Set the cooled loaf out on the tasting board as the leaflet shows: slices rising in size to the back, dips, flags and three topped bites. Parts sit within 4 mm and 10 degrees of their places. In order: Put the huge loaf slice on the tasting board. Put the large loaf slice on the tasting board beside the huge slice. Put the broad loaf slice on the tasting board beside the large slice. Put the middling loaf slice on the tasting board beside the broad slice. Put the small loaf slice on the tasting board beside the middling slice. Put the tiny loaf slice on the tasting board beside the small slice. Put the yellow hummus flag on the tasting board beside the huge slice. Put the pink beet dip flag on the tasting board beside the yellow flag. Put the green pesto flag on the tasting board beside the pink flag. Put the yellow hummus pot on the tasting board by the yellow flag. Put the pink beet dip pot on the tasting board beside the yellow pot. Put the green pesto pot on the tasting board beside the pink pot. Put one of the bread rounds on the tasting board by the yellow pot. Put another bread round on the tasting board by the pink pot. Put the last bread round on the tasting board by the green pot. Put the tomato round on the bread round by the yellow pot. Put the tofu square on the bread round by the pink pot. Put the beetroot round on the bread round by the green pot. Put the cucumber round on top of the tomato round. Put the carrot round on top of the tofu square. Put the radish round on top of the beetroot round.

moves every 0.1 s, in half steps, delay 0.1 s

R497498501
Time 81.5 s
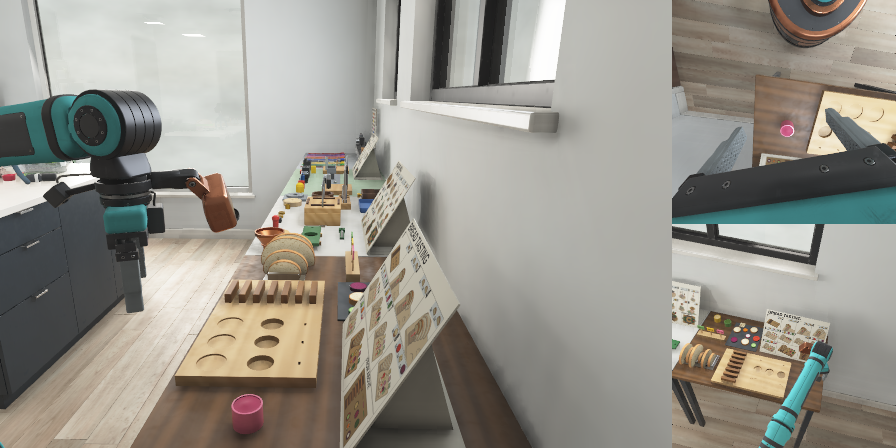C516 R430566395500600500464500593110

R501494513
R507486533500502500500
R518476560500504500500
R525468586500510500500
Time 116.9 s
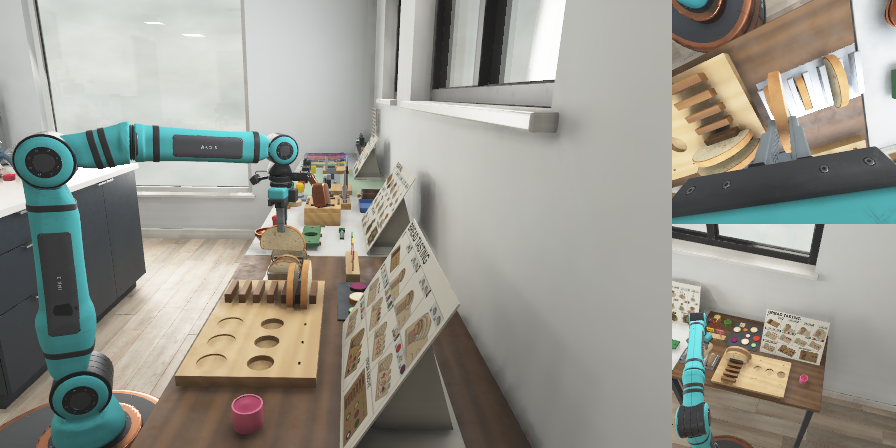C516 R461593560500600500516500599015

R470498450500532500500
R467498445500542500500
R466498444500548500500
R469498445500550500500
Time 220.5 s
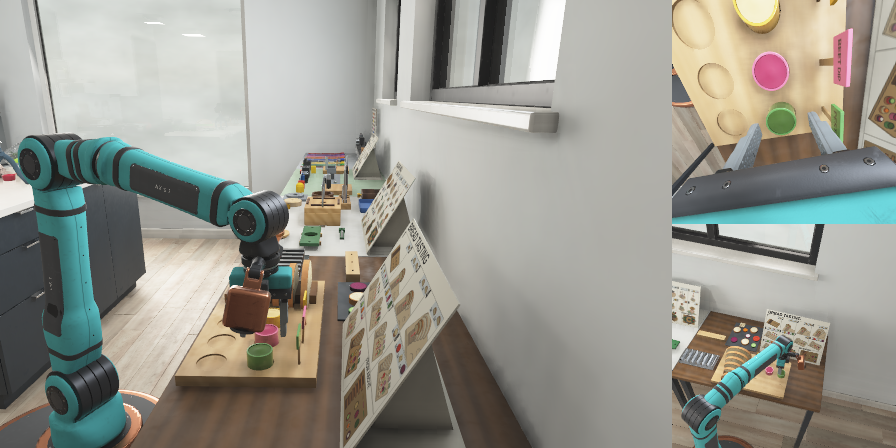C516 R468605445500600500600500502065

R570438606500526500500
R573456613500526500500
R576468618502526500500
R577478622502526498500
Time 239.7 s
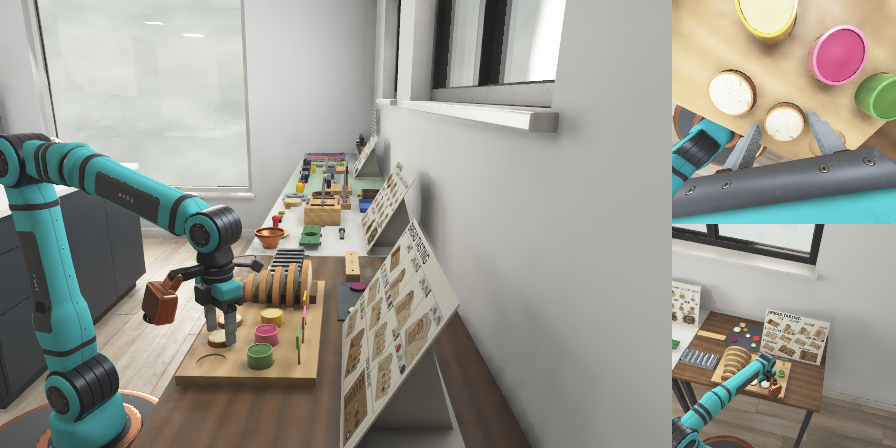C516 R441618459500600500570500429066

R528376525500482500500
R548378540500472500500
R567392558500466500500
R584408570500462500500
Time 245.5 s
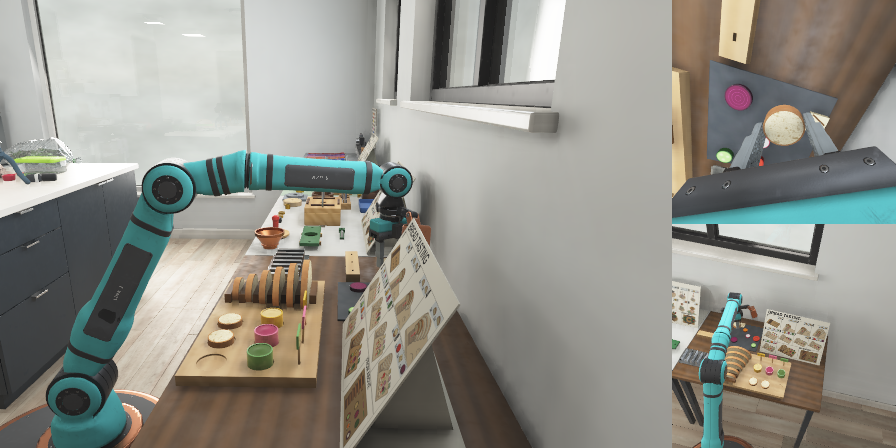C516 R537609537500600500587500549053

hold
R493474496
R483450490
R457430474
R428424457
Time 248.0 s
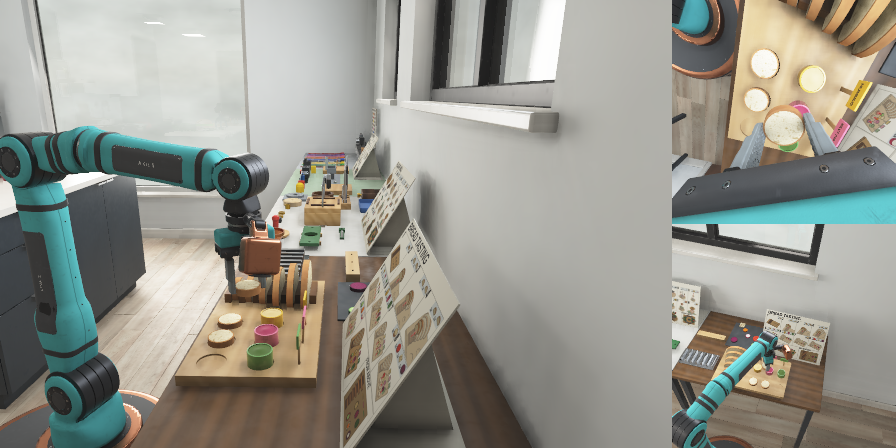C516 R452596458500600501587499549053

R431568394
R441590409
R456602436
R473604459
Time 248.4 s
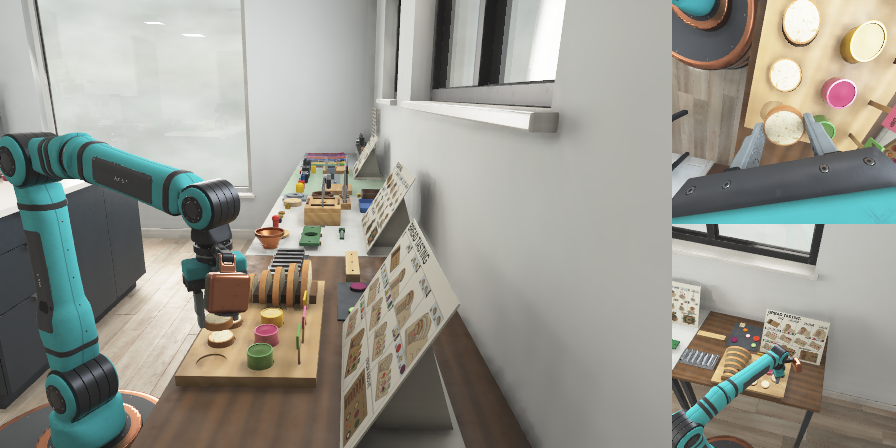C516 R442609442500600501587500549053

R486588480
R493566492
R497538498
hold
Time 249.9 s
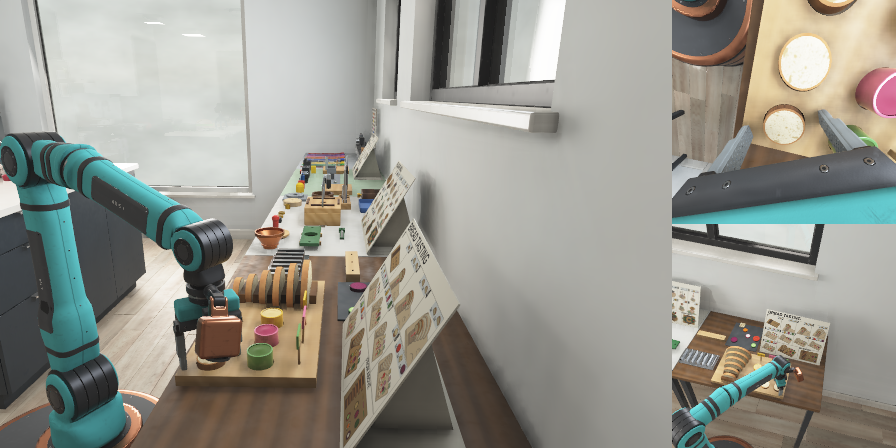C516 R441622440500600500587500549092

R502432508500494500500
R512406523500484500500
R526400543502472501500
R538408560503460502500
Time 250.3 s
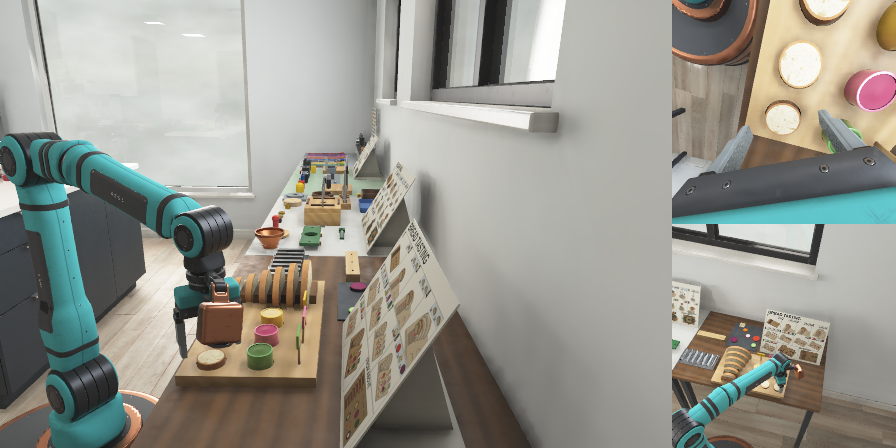C516 R442612441500600500585500553092

R549426575503454502500
R554446585505450504500
R558460592505450504500
R560472596504448504500
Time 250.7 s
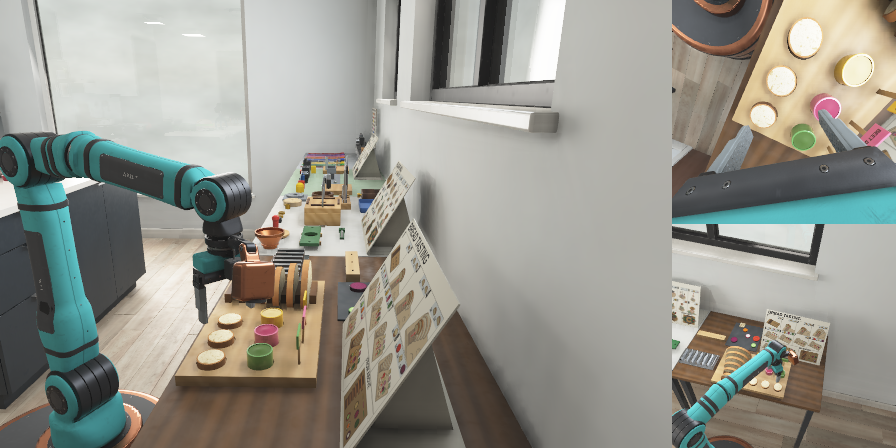C516 R450600453498600501569501572092

R563478596505448503500
R563484598504448502500
R564490599504450502500
R563494600504450503500
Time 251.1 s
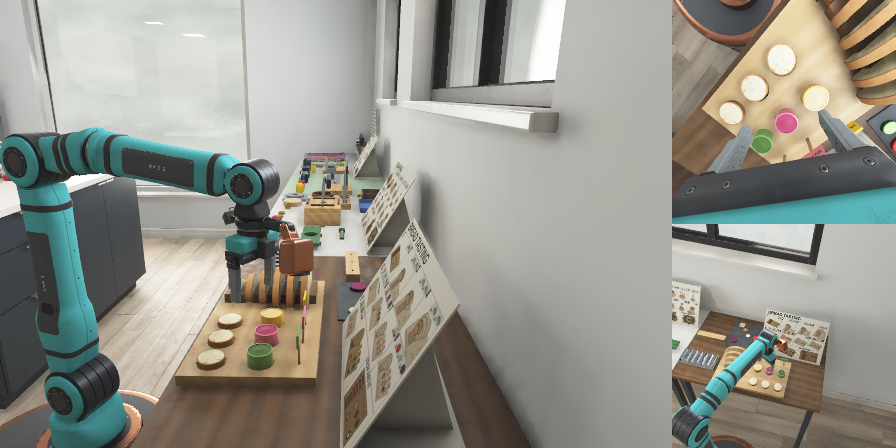C516 R460597468495600502545501589092

R564496598503450503500
R566498597502448506500
R569500595502448506500
R571500593501448506500
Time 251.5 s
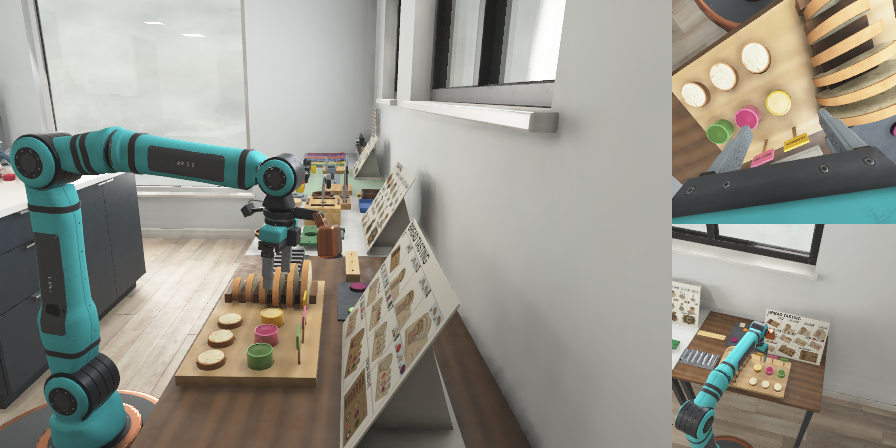C516 R471597483492600501519501598092

R574500589503450504500
R577498586502450504500
R583498579502450504500
R588498574500450504500
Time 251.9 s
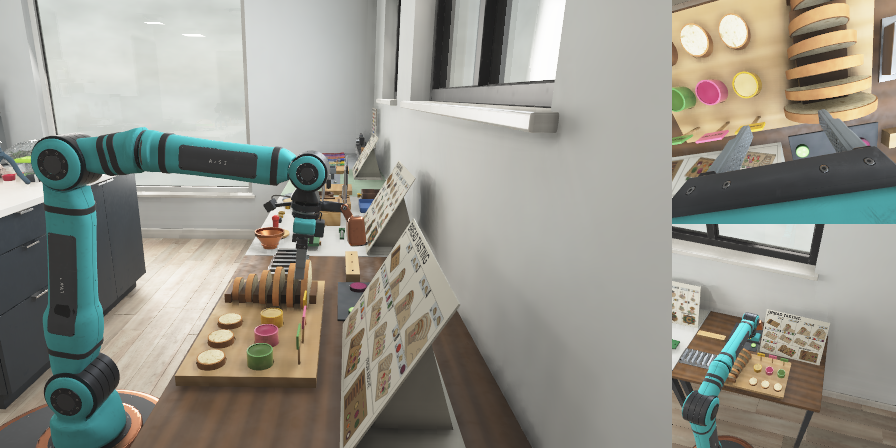C516 R483597497489599498490500600092

R595500562499448504500
R601498551499448504500
R606498529499448504500
R610500505499450504500
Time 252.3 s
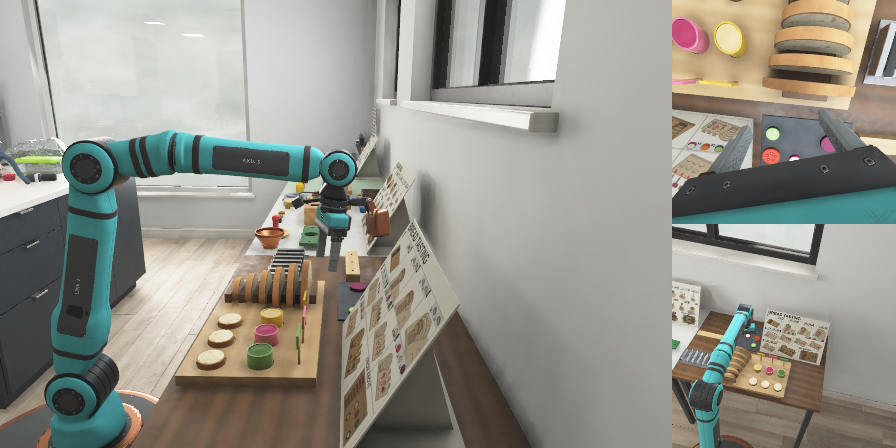C516 R499597507488599494462500593092

R608508484498450504500
R605520471498450503500
R596540469498452503500
R582566471498456503500
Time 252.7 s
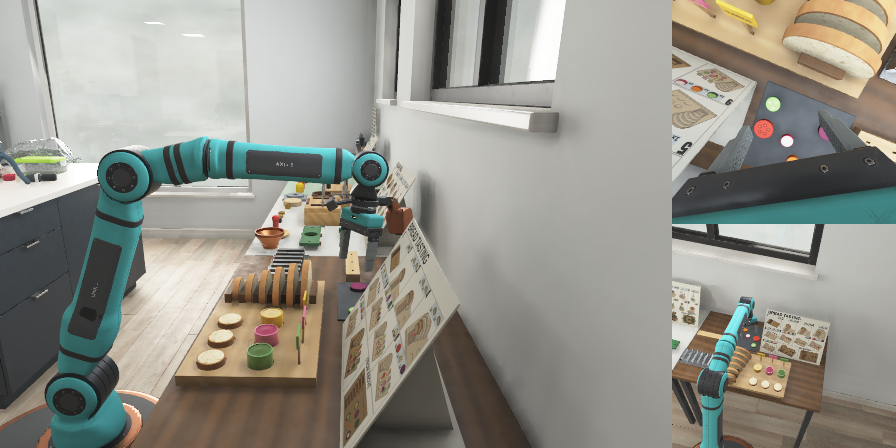C516 R516599505487599490438500578092

R560582479499466501500
R534582486497478500500
R516560494
R504534499
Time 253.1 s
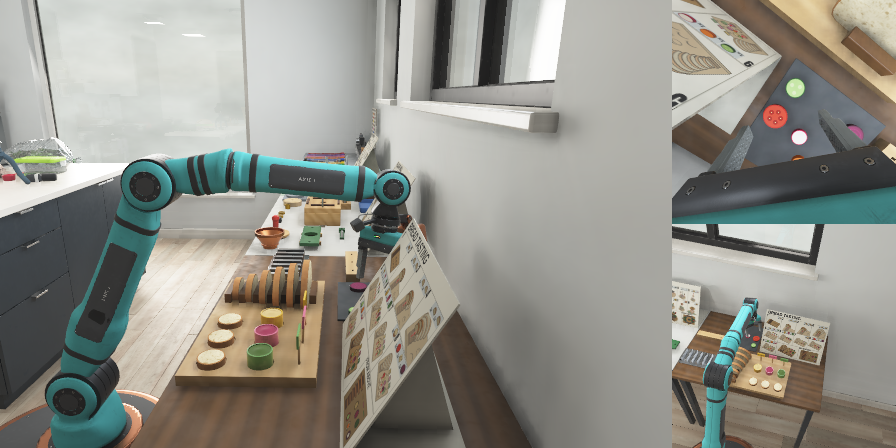C516 R526611501488598487425500566092

hold
hold
hold
hold
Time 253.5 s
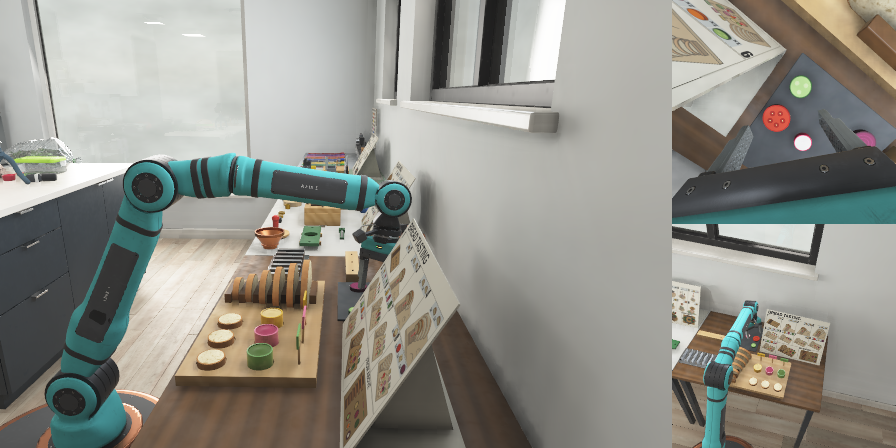C516 R527614501489598486424500565092

R498510501
R497526502
R497544502
R497552502
R497548500
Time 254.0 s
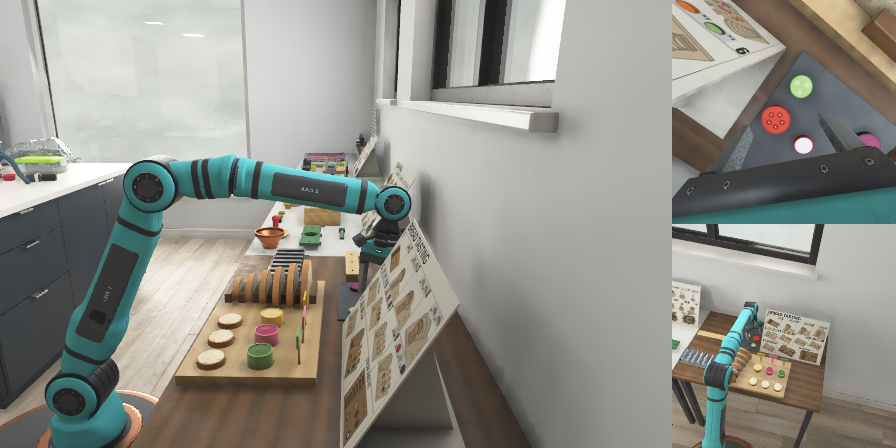C516 R527619501489598486424500565092

R497538500
R497524500
hold
hold
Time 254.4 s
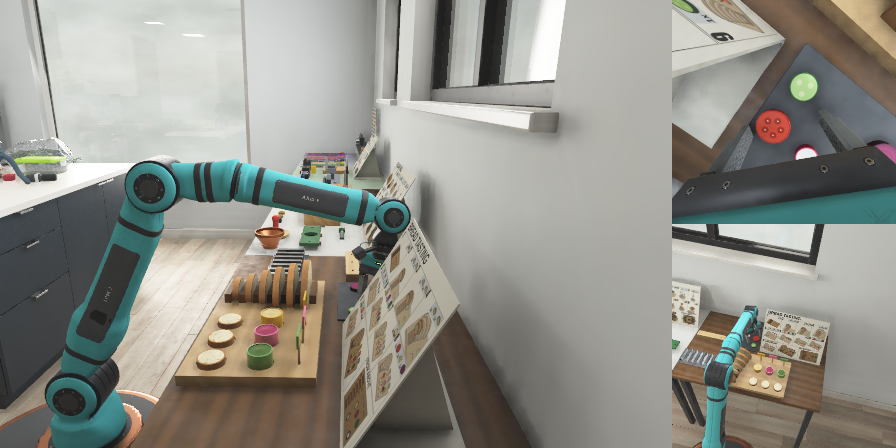C516 R526626501489598486424500565092

hold
hold
R498496501500500500460
R498496501500500500460
R498496501500500500460
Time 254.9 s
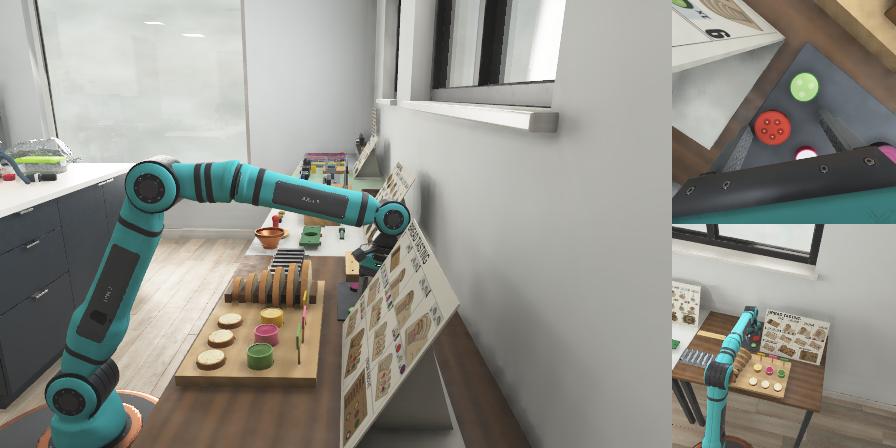C516 R527626501489598486424500565073

hold
hold
hold
R497486502500502500496
R496464501500510500500
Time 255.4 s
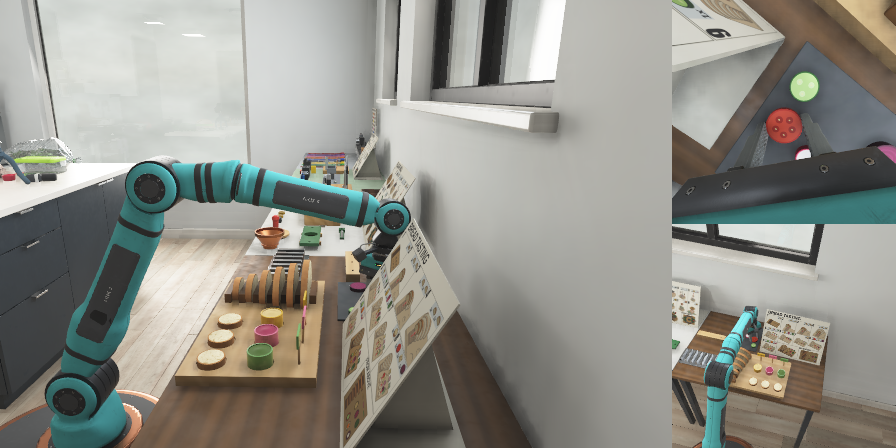C516 R527626501489598486424500565047

R494432502500520500500
R490402503500532500500
R485390507500536500500
R480392511500534500500
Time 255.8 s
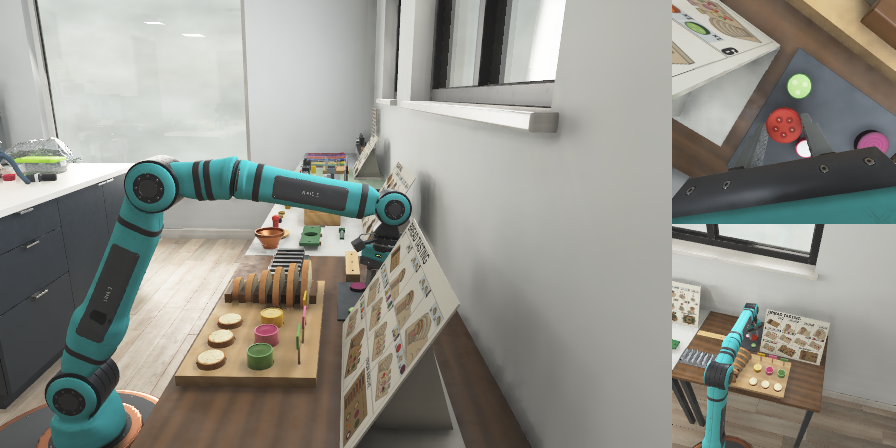C516 R526615502487598488432500573047

R480416509500524500500
R486448507500514500500
hold
hold
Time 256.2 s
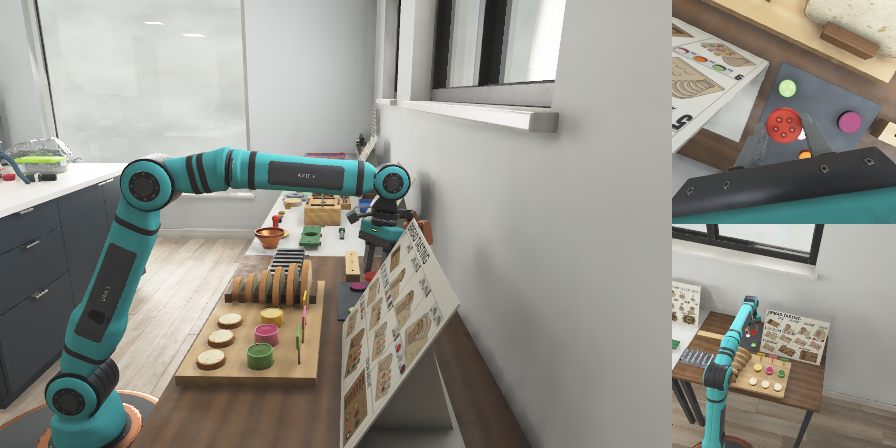C516 R523603503486598490442500582047

hold
hold
R483480502500504500500
R466462502500510500500
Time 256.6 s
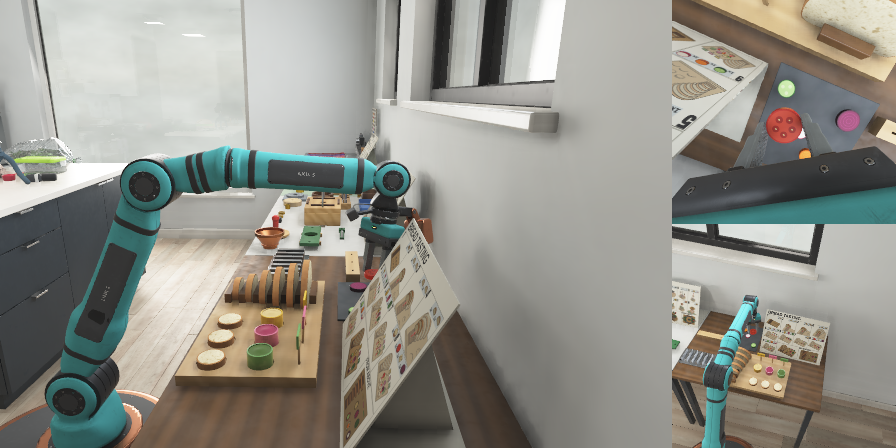C516 R523603503485598490443500582047

R435454504500522500500
R408458505500534500500
R387470505500544500500
R378480505500548500500
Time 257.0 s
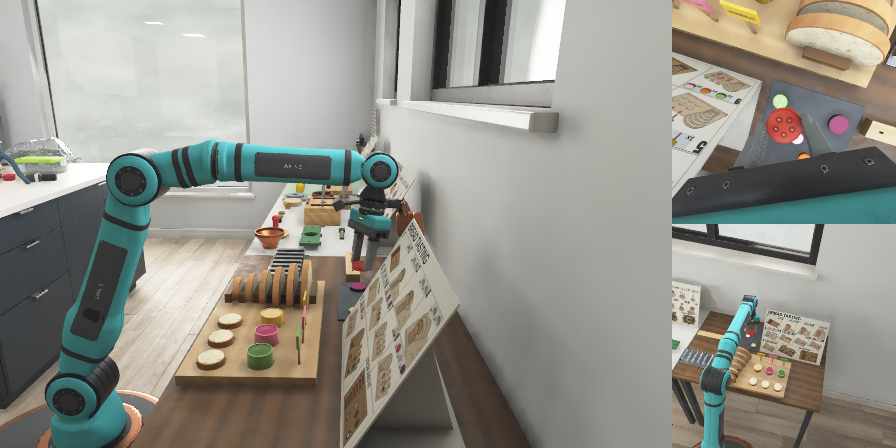C516 R511596503484598492457500590047

R376490503500550500500
R376494500500552500500
R377496494500552500500
R375496486500552500500
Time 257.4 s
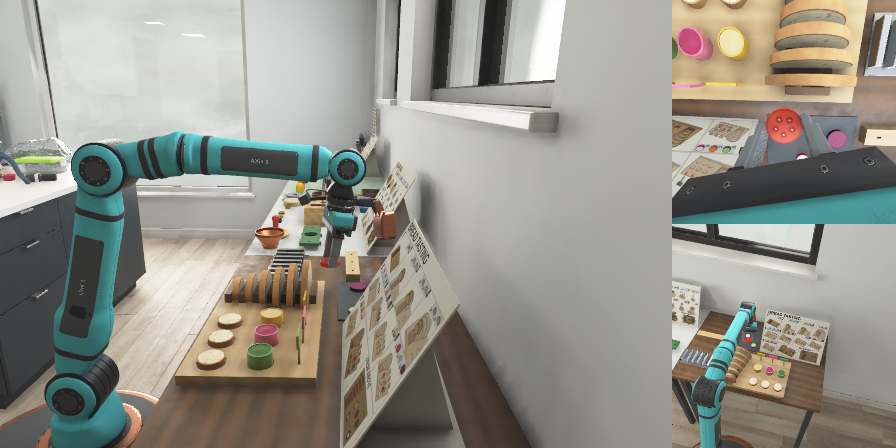C516 R492595503483598497484500599047

R378496477500550500500
R381496469500550500500
R384498461500550500500
R387498451500552500500
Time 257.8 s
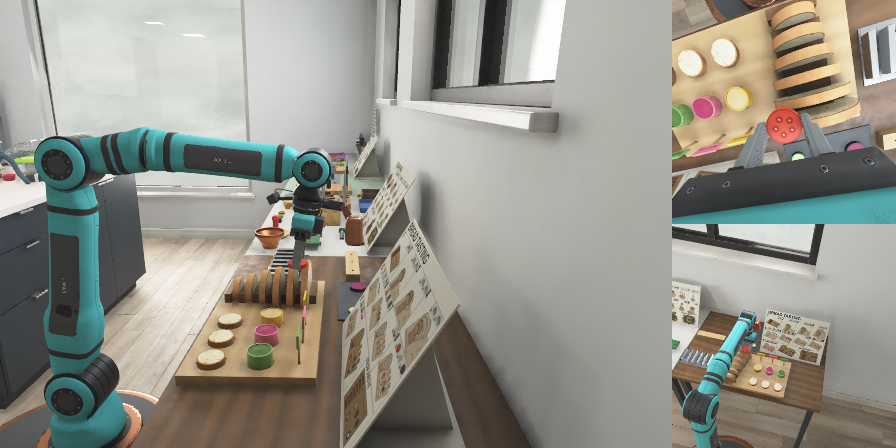C516 R473595499483599502512500599047

R393498443500552500500
R397500437500552500500
R400510435499550502500
R404522434499550503500
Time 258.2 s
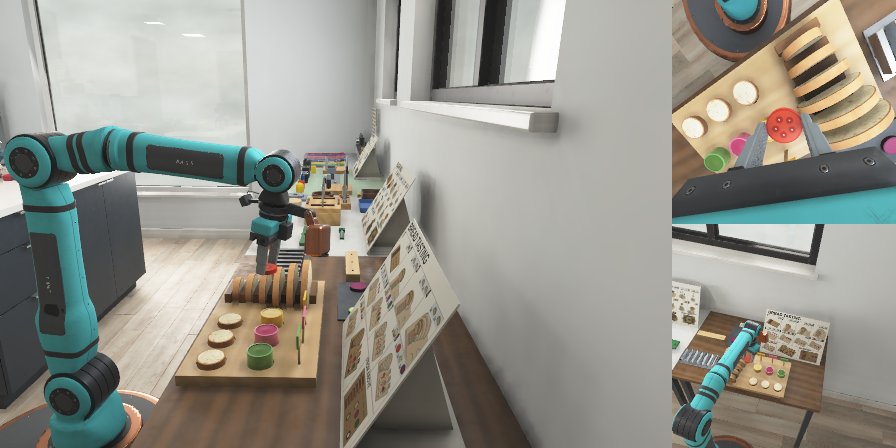C516 R456596489484598508540499592047

R414542439498550501500
R424564448498550501500
R442586459498544501500
R460596472500536500500
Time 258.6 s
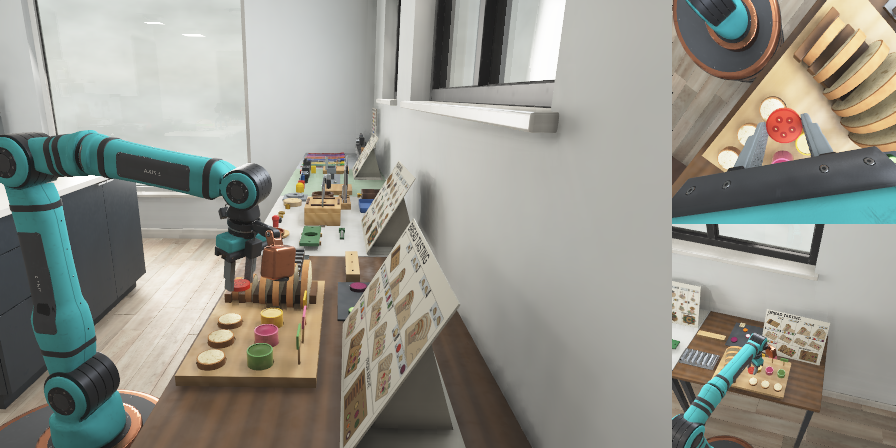C516 R444605480486598512564500577047

R475588484500522500500
R486570493499512498500
R493542498
R497520500
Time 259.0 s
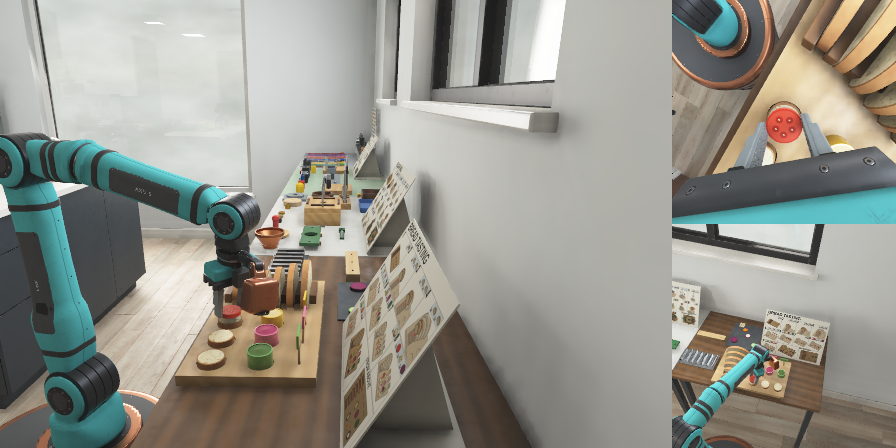C516 R441618478488598513571500570047

hold
hold
hold
R497498500500500500514
R497498500500500500508
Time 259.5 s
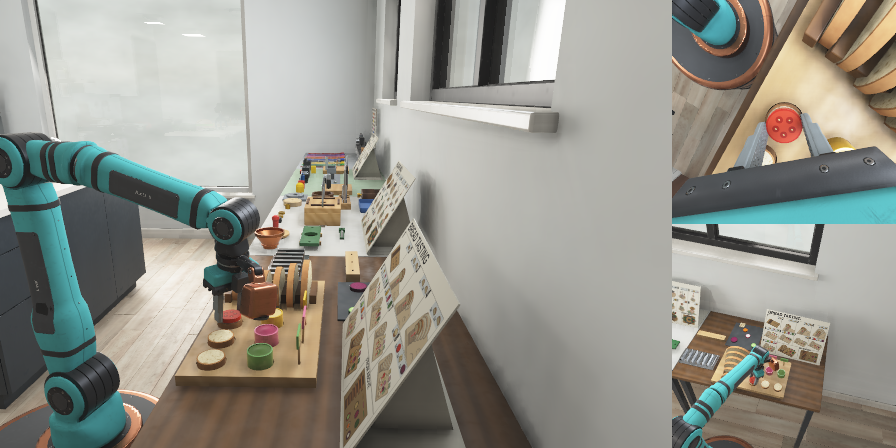C516 R441619478488598512571500570047

hold
hold
R499494501
R499472501
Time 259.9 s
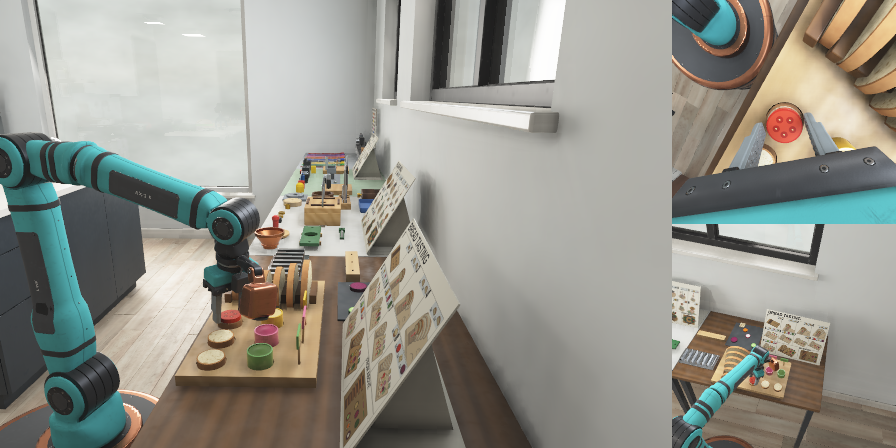C516 R441619478488598512571500570055

R501446501
R510410510499504499500
R523388522499510499500
R548386542497516497500
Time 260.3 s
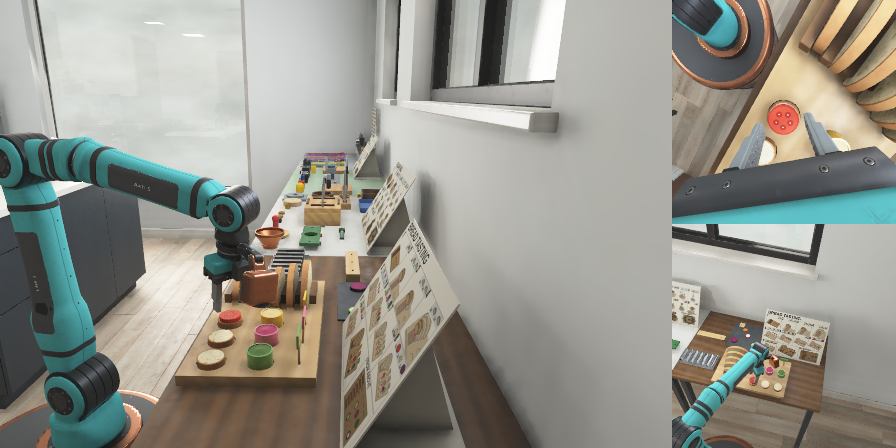C516 R443607479488599512573500569055

R572400562497520497500
R593426579497524497500
R606448589497526497500
R614470595497526497500
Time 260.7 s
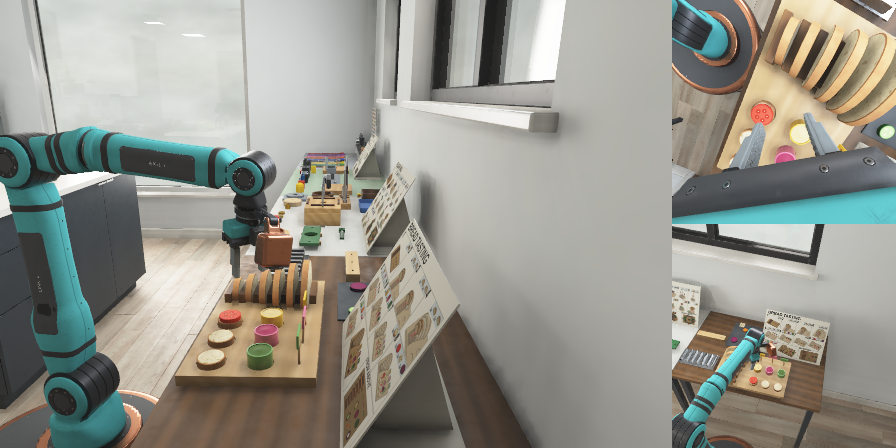C516 R456594490491599511580500560055

R617484597497526498500
R621492596497526498500
R623498593496526495500
R628500586496526495500
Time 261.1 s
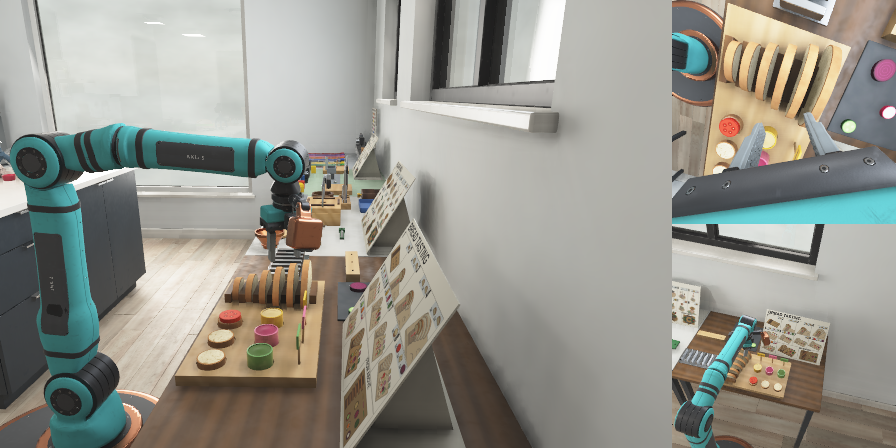C516 R475592505494599509588501547055

R631500581496526495500
R635500575497526496500
R637500570496526498500
R639500562496526498500
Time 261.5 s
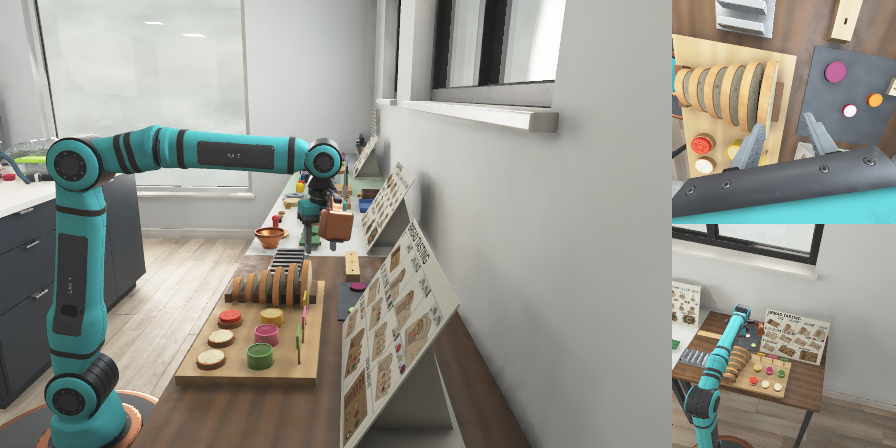C516 R496592517497600507594501534055

R641498556494526498500
R642498549495526496500
R644500543495524496500
R645506538497526497500
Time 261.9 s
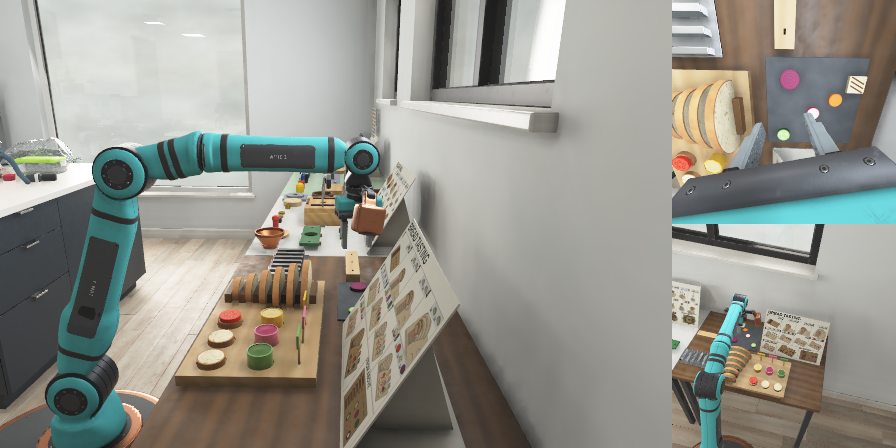C516 R519592525499600505598501520055

R646516534496526499500
R641532532494526499500
R633552531494524499500
R612576526496522498500
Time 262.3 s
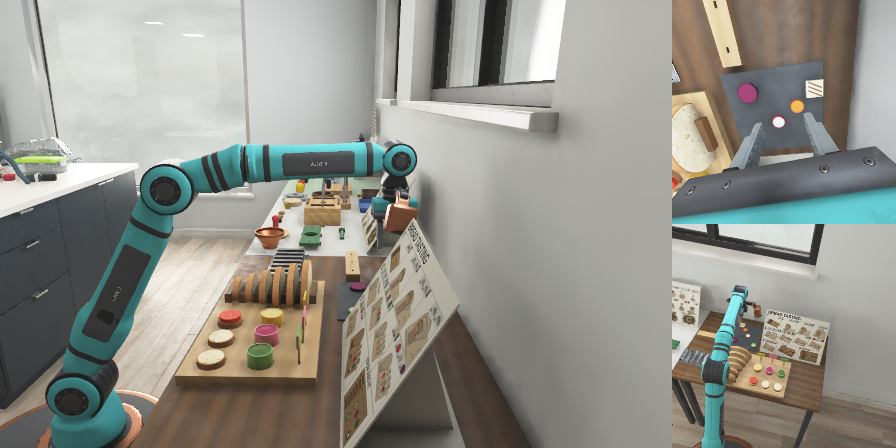C516 R543596530499600502600501506055

R587596520496518498500
R556596512498514498500
R528580508
R510550504
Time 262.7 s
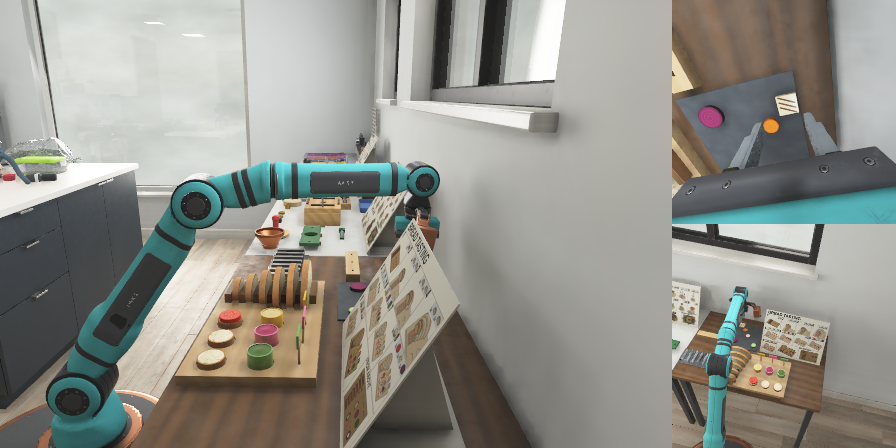C516 R554611533500600500600500498055

R502526502
hold
hold
hold
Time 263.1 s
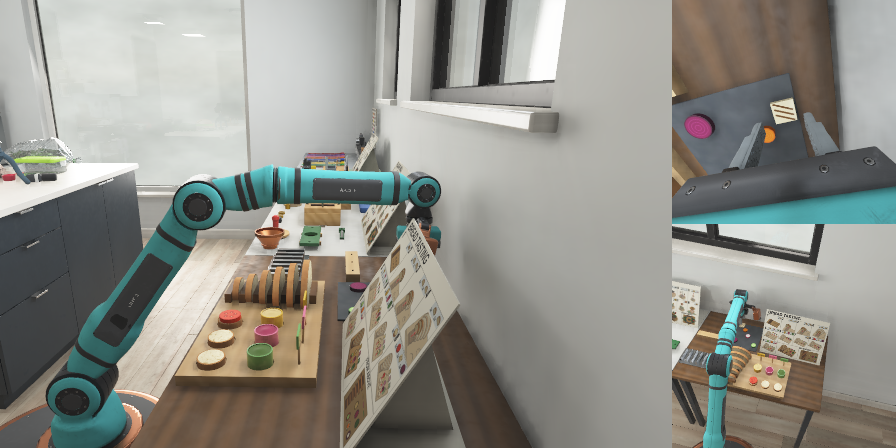C516 R555615533500600500600500497055

hold
R498510502500498500496
R498526504
R498544504
R498552502
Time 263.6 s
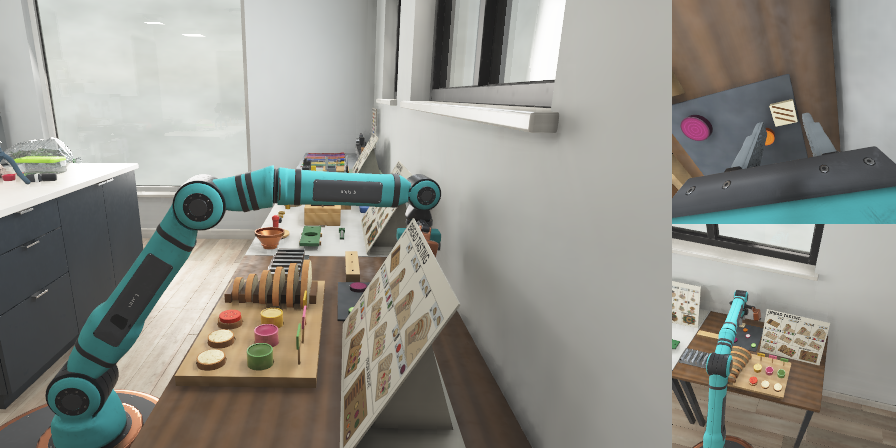C516 R555618533500600500600500498051

R496548502
R498538500
R496522502
R498510500
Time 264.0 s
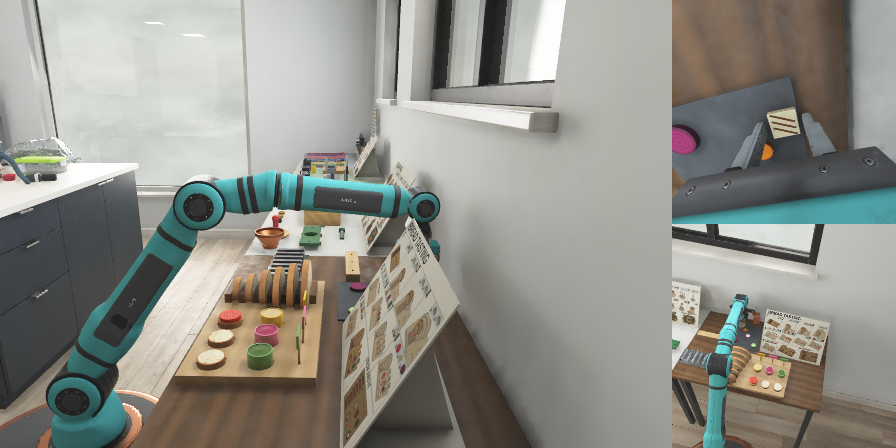C516 R555626533500600500600500498051

hold
hold
hold
R498496502500500500483
hold
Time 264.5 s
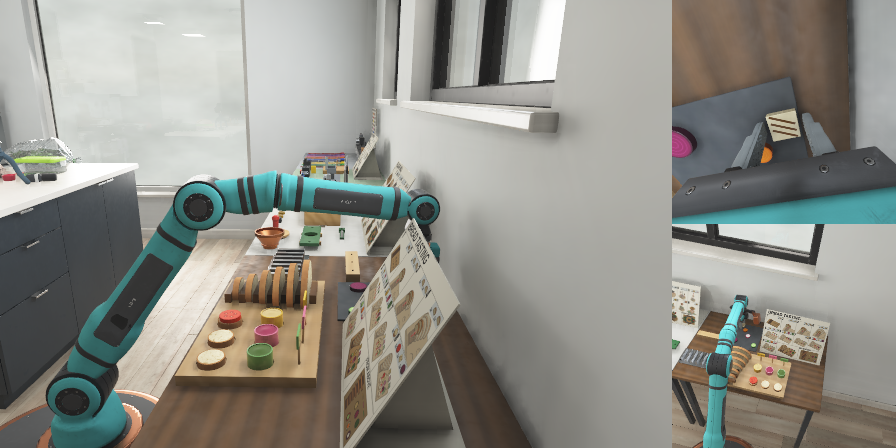C516 R555626533500600500600500498051

hold
hold
R496494500
R496476500500500500495
R496454500
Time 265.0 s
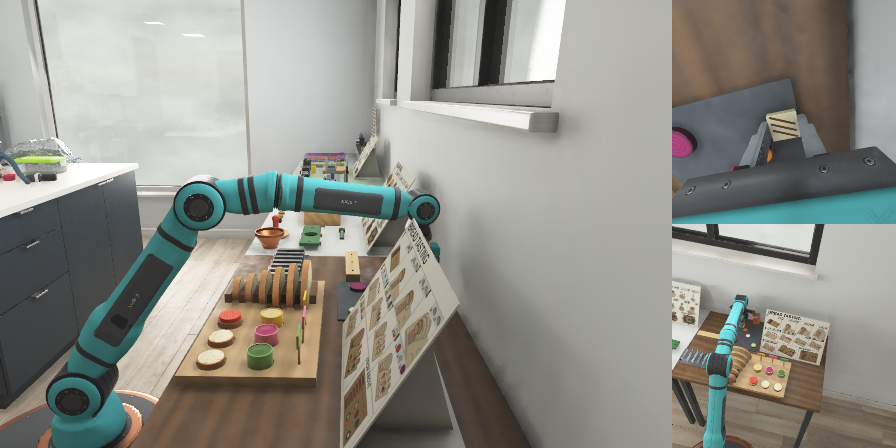C516 R555626533500600500600500498038

R492424500
R488402500
R482400500
R480410500
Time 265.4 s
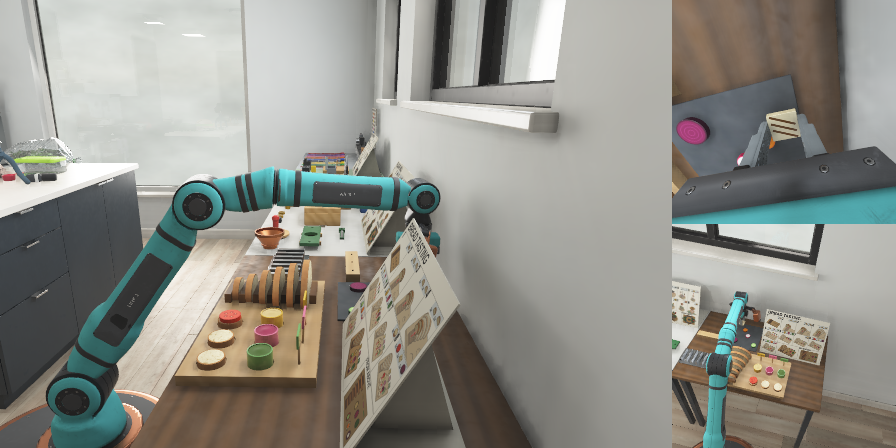C516 R554615533500600500600500498038

R484440500
hold
hold
hold
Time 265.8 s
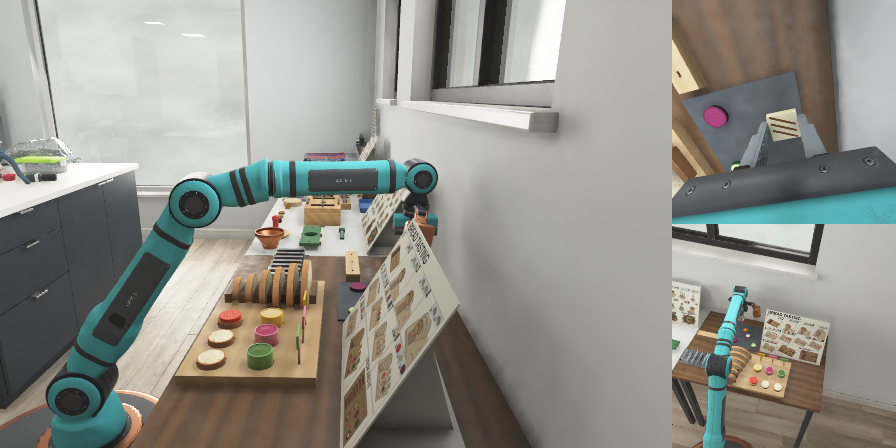C516 R552606533500600500600500498038

hold
R492474502
R484450500
R460430499502500498500
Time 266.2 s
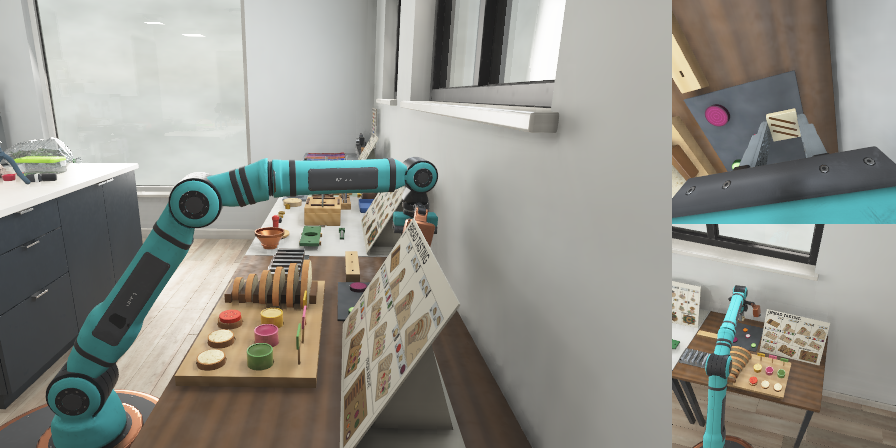C516 R551603533500600500600500498038

R430428495506500500500
R398442490508500500500
R376462484510500500500
R366480470512500500500
